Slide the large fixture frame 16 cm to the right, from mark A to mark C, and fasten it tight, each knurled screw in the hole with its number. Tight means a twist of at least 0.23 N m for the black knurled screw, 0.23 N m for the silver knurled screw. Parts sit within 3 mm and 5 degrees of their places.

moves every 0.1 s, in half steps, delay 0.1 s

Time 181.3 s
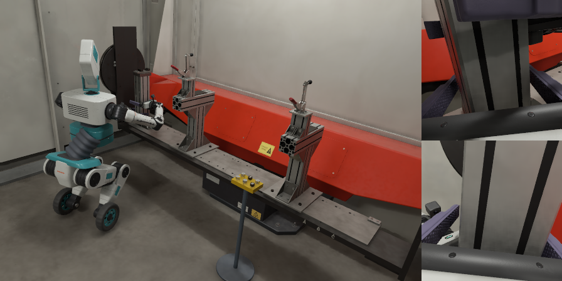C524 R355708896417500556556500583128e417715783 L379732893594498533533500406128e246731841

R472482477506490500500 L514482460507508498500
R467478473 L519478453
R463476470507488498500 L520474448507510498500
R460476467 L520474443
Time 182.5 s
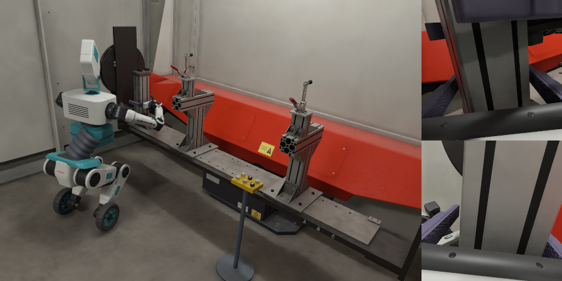C524 R354708894417500556556500583128e418715782 L378731892594498535535500406128e244729842

R456476459 L520478435
R456478459 L520478435
R456478459 L520480435
R457478457509484499500 L520480435509512499500
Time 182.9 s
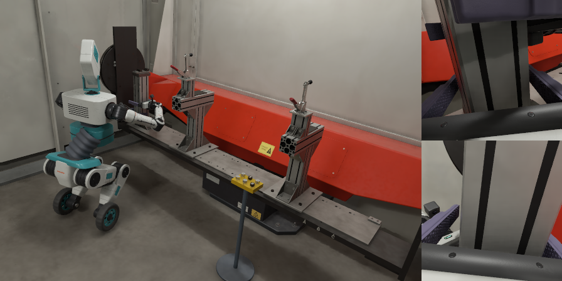C524 R354708894417500556556500583128e419715781 L377731891594497535535500406128e243729842

L522480436
R458478460 L522480436
R458478460 L522480436
R457478457 L521480433508512500500
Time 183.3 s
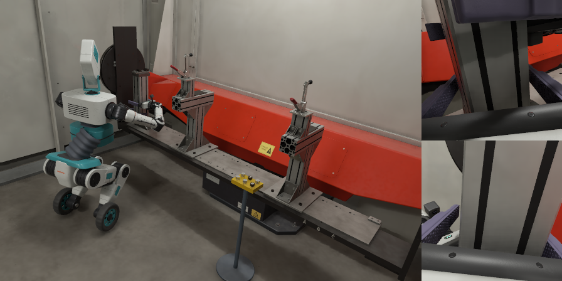C524 R353708893416500555555500584128e419715781 L377731890593497536536500407128e242729843

R457478457
R457478457 L521480433
R457478457 L521482433
R457480457 L521482433
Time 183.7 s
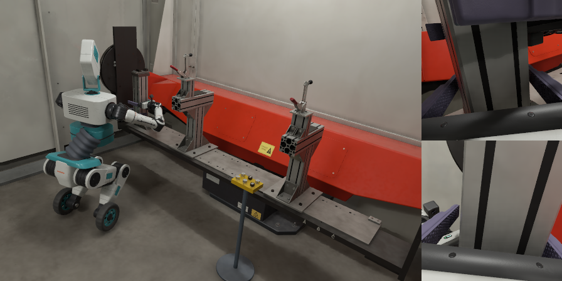C524 R352708892416500555555500584128e419715780 L376731889593498537537500407128e241727844

R457480457 L521482433
R455480455509484499500 L521482433
R457480455 L523482434
R457480457 L523482434
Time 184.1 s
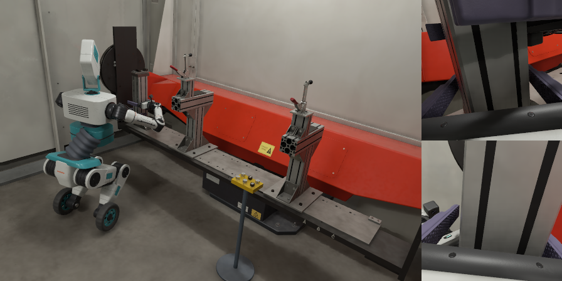C524 R352708891416500554554500584128e419716780 L375731888593497536536500407128e240727843

R457480457 L521482433
R455480455 L521482431
R455480455 L521482431
R455480455 L521482431
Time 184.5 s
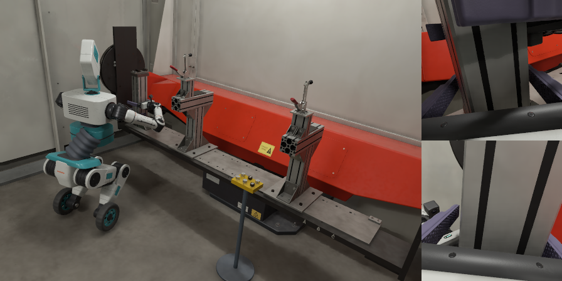C524 R351708890416500554554500584128e420716779 L375731888593498537537500407128e239727843

R456480453 L521482431509512499500
R456480453 L521482431
R456480453 L521484431508514500500
L521484431
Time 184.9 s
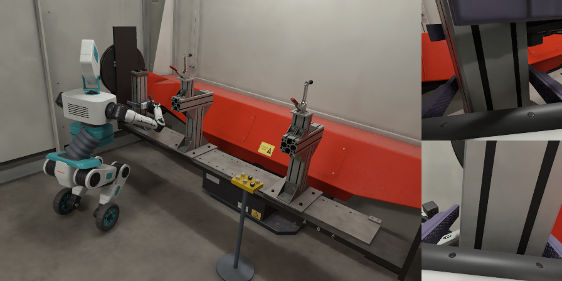C524 R351708889416500554554500584128e420716778 L374730887593497537538500407128e239728843

R456480453 L521484431
L523484432
R458482453509484499500 L523484432
R456482453e503498497 L521484431
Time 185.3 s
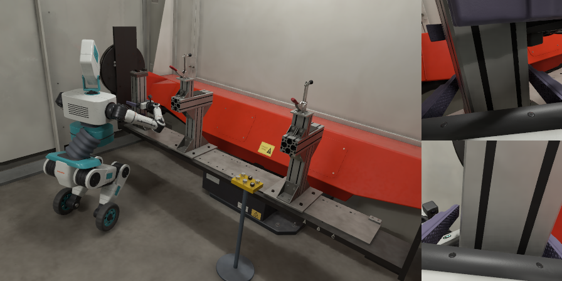C524 R350708888416500554554500584128e420716778 L374730886593497538538501407128e238727843

R456482453e506498495 L521484431
R456482453e504502495 L521484431508514500500
R456482453e502506494 L521484431
R457482451e499506496 L522484429
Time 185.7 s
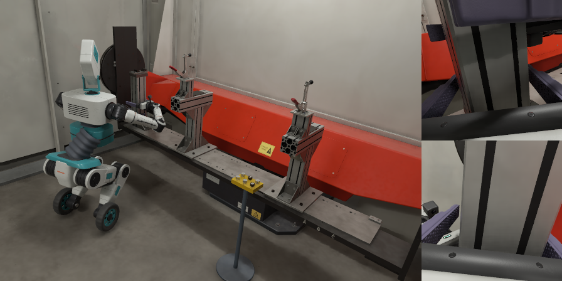C524 R349708887415499553553500585128e421716777 L373730885592497538538501408128e237727843

R457482451 L522484429
R457482451 L522484429
R457482451 L522484429506514500500
R455482448 L522484429
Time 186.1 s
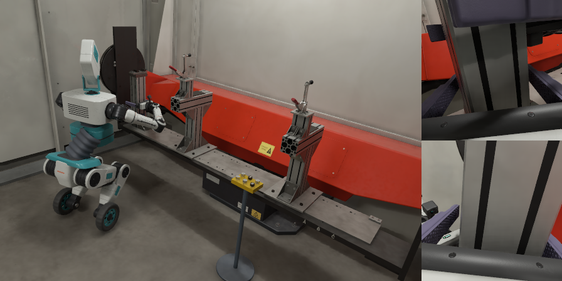C524 R349708886415499553553500585128e422716777 L372730884592497539539501408128e236726843

R457482451509484499500 L522486429
R455482448 L520486429
R454482446 L519486426
R498490493502500501500 L500490494502500501500
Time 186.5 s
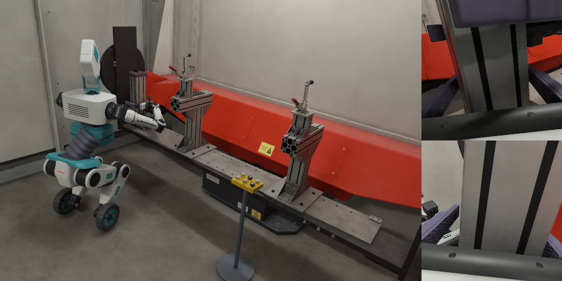C524 R348708886415499553553500585128e422716776 L372730883592497539539501408128e235726843

hold
L503492497
hold
R497500495 L500498494
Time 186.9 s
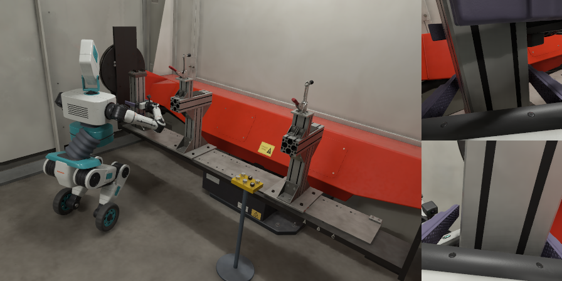C524 R348707885415499553553500585128e422716776 L371729883592497540540500408128e235725843

hold
R499500496 L504498495
L503498497
R499504497501498498500 L503502497500504500500
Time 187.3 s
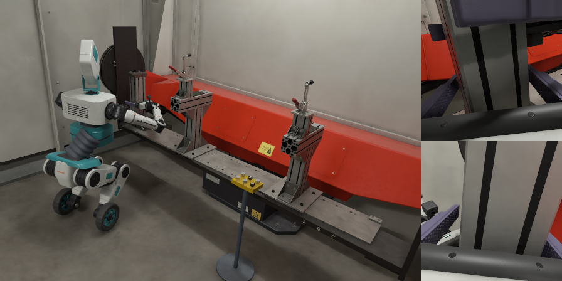C524 R348707885415499553553499585128e422716776 L371729883592497539539501408128e235725843

R496512499499498497500 L506512500500506500500
R496514501 L506516502500506500500
L502510501
hold
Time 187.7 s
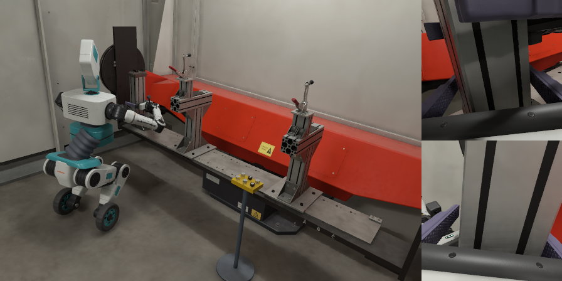C524 R348708885415500553553499585128e421716777 L372732883593497536536501407128e236728842

hold
L501498498
R492496493500498500500 L504494489
R486490485502496501500 L507492479500502500500
R479486479503494499500 L510488468502506501500
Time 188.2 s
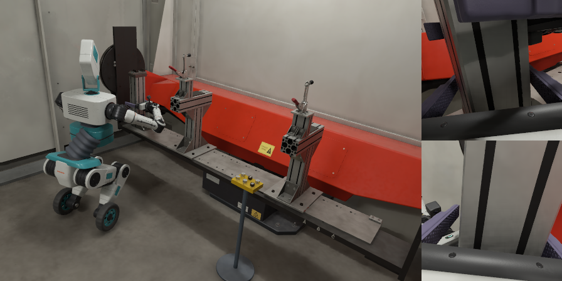C524 R348708885415500553553499585128e421717776 L372732883593497537537501407128e236728842

R472482475504490499500 L513484458504508499500
R470480470506488500500 L517480453506508500500
R464478468509488499500 L518478447
R463476465 L518476443509510499500
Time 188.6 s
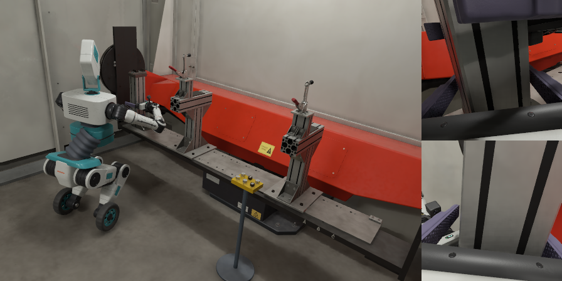C524 R348708885415500553553500585128e422716776 L372731883593498537537500407128e236726843

R459476462 L519476439
R460476460509486499500 L517476438
R460476460 L517476438
R460476460 L518478436
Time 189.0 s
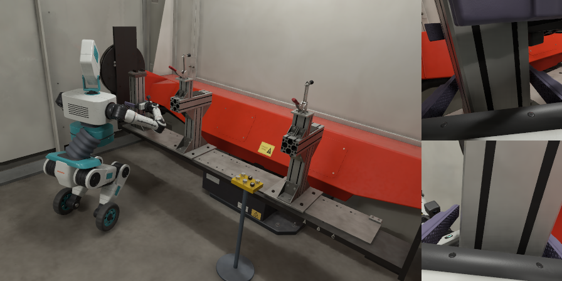C524 R347708884415500553553500585128e422716776 L372731883592498538538500407128e235726843

R459476458 L518478436
R459478458 L518478436
R459478456 L518480434
R459478456509484499500 L518480434
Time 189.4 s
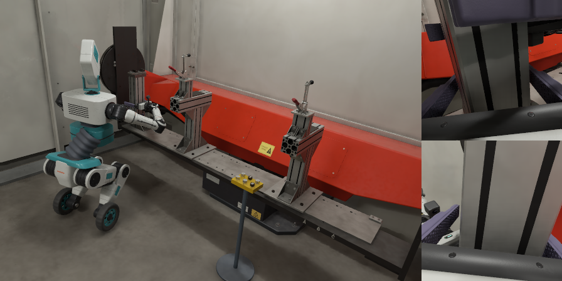C524 R347708884415500553553500585128e423716775 L371731882592498538538500408128e234725843

R459478456 L516480434
R458478453 L516480434
R458478453 L517480432
R458478453 L516482434509510499500
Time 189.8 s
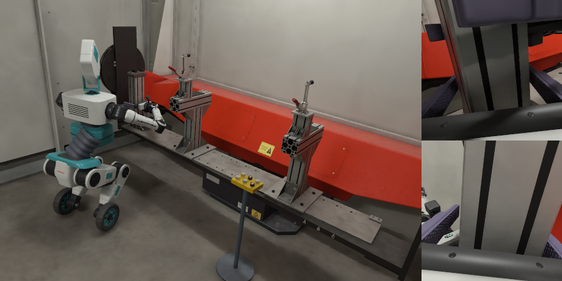C524 R346708883415500552552500585128e423717774 L370731881592498538538500408128e233725843

R458480453 L516482434
R458480453 L517482432
R458480452 L517482432
R458480452 L517482432
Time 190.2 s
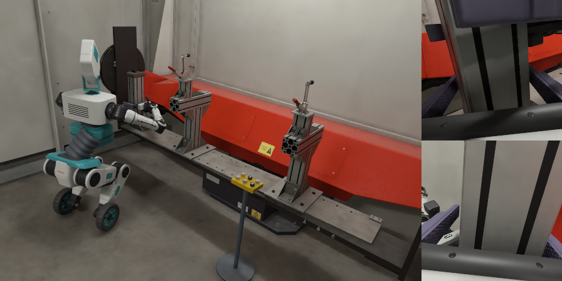C524 R345708881415500552552500585128e423717774 L369731880592498539539500408128e233725843

R458480452 L517482432
R458480452 L517482432
R458480452509484499500 L517484432508512500500
R458480452 L518484434
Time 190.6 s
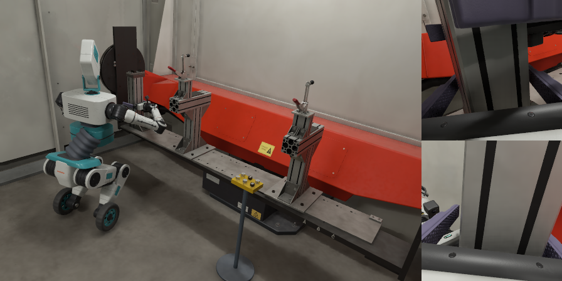C524 R344708880415500552552500585128e424717773 L368731878592498540540500408128e232725842

R458480452 L518484434
R458480452 L519482433
R458480452 L518484434
R460482452 L518484434
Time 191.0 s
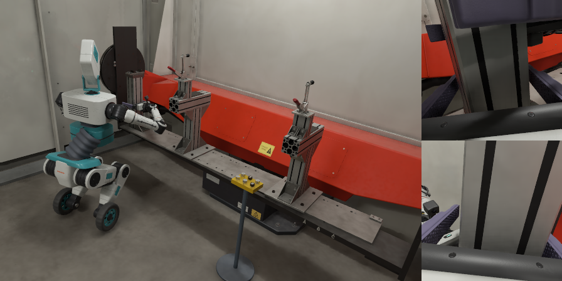C524 R344708879414500551551500586128e424717772 L367731877591498540540501409128e231725842

R460482452 L518484434
R460482452 L518484434
R459482450 L518484434506512500500
R459482450 L519484433
